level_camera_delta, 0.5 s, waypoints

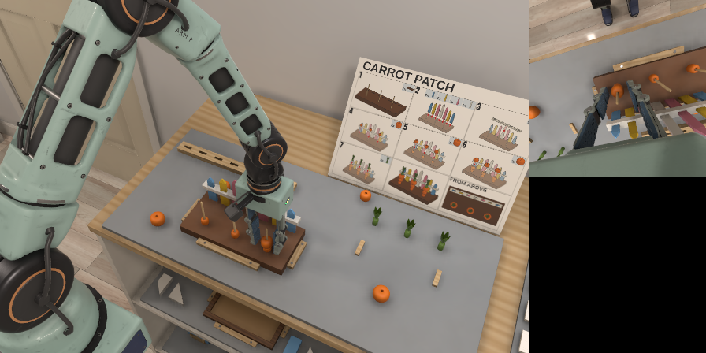R -21 839 594, 0 100 0, -88 0 47, 42. Base. Camera 912, -2 73 68, 100 3 0

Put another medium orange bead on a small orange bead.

R501382500500500500500
